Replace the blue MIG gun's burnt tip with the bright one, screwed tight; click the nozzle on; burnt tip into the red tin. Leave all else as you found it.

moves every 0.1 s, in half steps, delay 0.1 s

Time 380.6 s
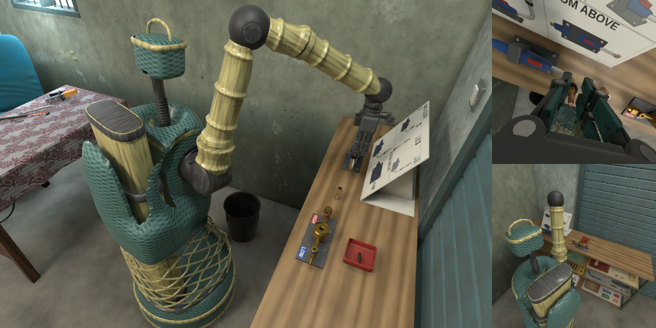C540 R613676482500600500483500402010e506565468

hold
R498500500502506500500
R498500496502536500500
R496500492500572500500
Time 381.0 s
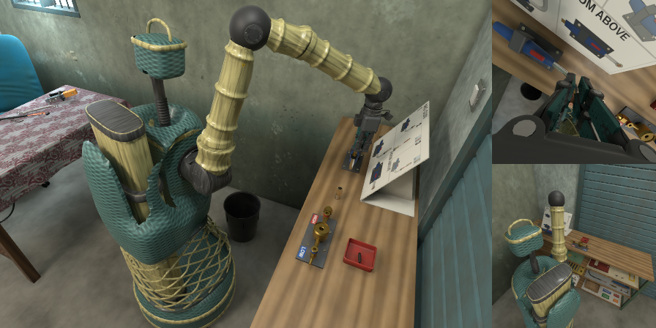C540 R613676483500600500482500402008e505565470

R494500492498588500500e485510610
R492502492498592502500e488528658
R490500492498588502500e494540668
R490500496496582502500e497540632
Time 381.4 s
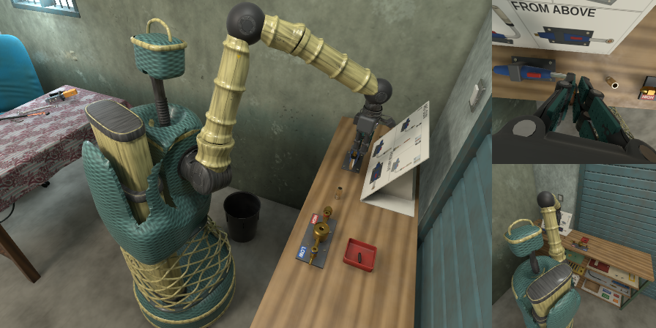C540 R612676480500600502426501433009e503570499

R494500496498560500500e499528576
R498500498498526500500
hold
R500500500500502500500
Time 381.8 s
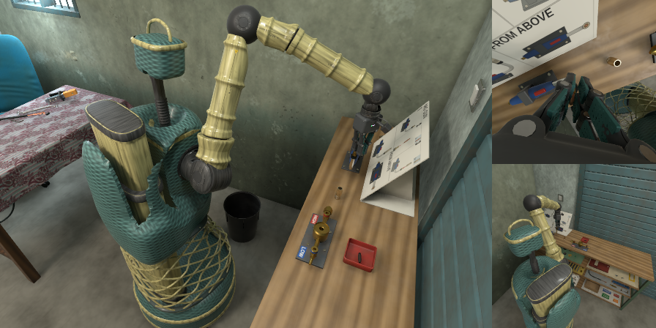C540 R611676480500600500408500462008e503574509

R500500500500502500518
R500500500500500500500
hold
hold
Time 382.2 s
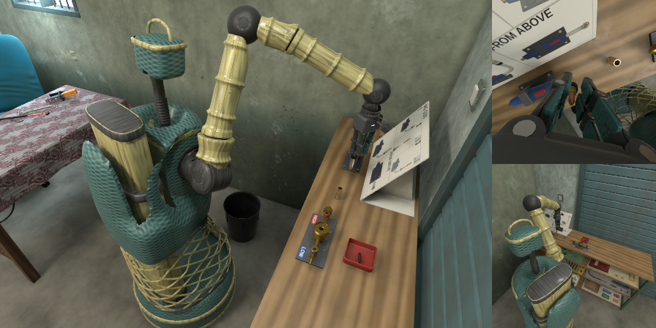C540 R611676480500600500407500462026e503574509

hold
R500482500
R500454500500500500504
R492440492500520500500
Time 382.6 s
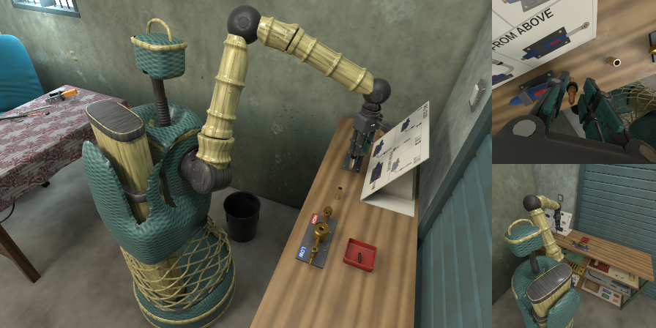C540 R611673480500600500407500462026e501573508

R484444482500550500509
R474472472500576502500
R464506460500592502505
R462528456500598502500
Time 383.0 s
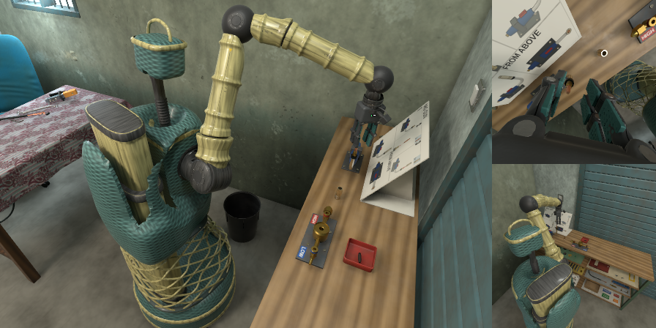C540 R607664475500600501400500505040e498577518

R466536460498598502500e512526546
R470540464498598502506e510514522
R470540464500598500500e510510512
R470542466500598500500e510506506
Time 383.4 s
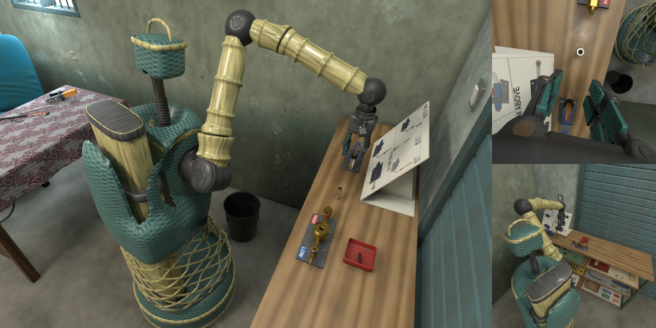C540 R599673466500600500431500572048e501581525

R474548470498596502500e520518522
R476554472498598502500
R480566476498600502500
R484570482500588502500e559568563
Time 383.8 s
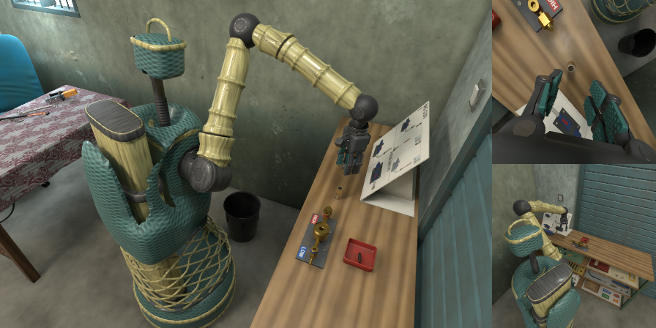C540 R594684459500600500499500600048e508589533

R490564490500556500500e551560551
R496548498498528500500
R498524500498510500500
hold
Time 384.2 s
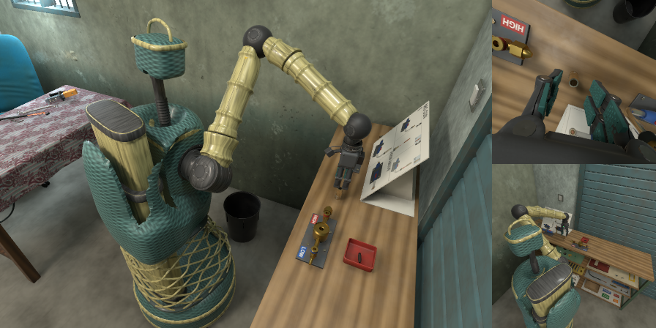C540 R592696457500600500536500593048e516598540

hold
hold
R500522502
R502548500
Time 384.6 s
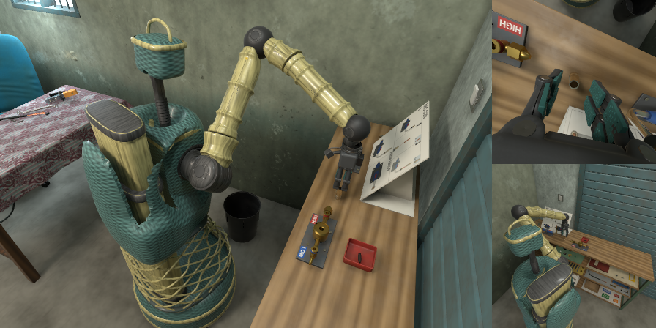C540 R592697457500600500536500593048e517598540

R502556500
R502550500
R500538502
R498528502
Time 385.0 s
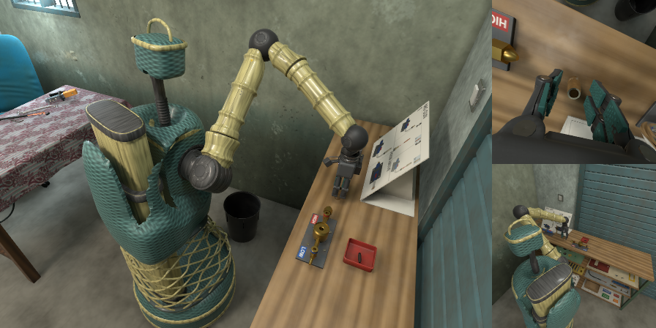C540 R593708457500600500536500593048e522600540

R498516500
hold
R500498500
hold
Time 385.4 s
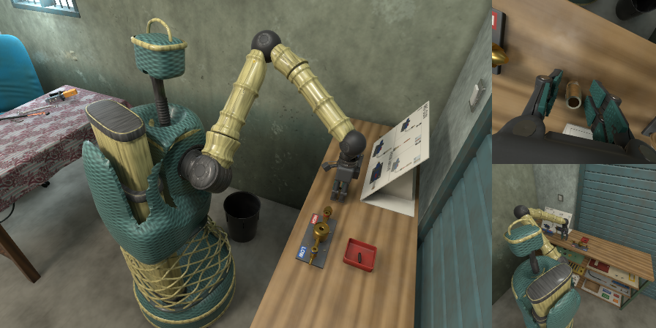C540 R593711457500600500536500593048e523601540

hold
hold
R500500500500500500460
R500500500500500500460
R498500500500500500460
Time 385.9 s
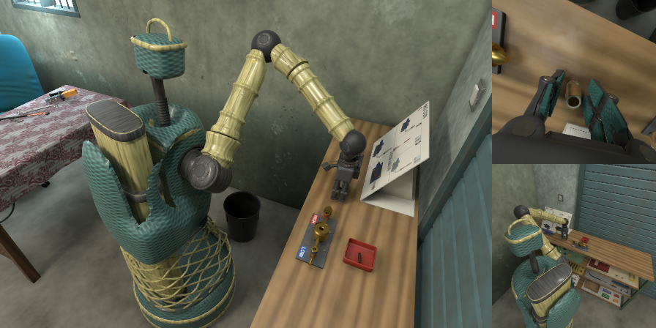C540 R593711457500600500536500593020e523601540

R498498500500500500480
hold
hold
hold
R500500502e494482482
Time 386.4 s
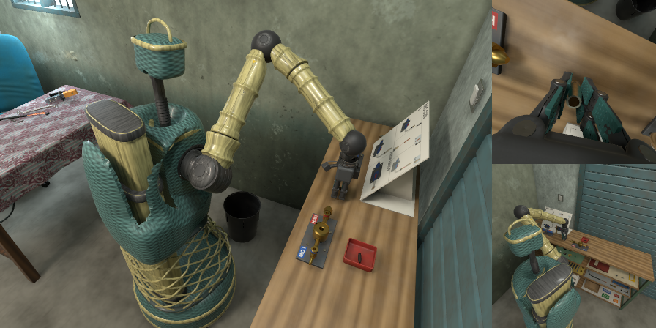C540 R592711457500600500536500593019e523601540

Re490468468
Re488466464
R500494500e486468466
R500472500502496500500
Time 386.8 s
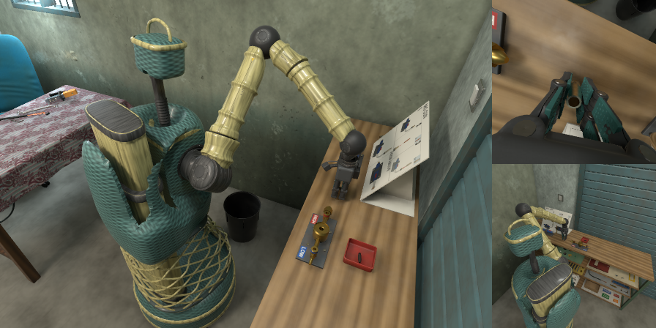C540 R593711457500600499536501593019e520594533

R500444500502488500500
R498418502500478500500
R500402504498468500500
R504398506500462500500
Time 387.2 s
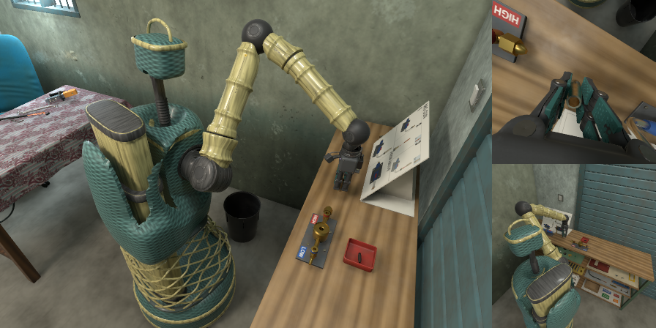C540 R593695458500600500521500598019e511587530

R506400510500458500500
R512400516500454500500
R516402526500454500500
R522410538500454500500
